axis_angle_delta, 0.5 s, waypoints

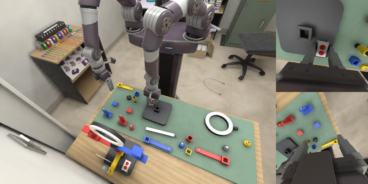R 435 -222 197, 0 0 -100, -33 -94 0, 94. L 360 43 45, 0 0 -100, -1 -100 0, 41. Base. Camera 809 227 765, -53 -33 -78, -41 90 -11

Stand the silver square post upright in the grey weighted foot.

right position: 0.0 0.0 0.0; rotation: -0.99 -0.15 -0.05 0.1
left position: 1.7 1.5 3.7; rotation: -0.19 0.33 0.92 14.6; gripper: 3.0
base: 0.0 0.0 0.0
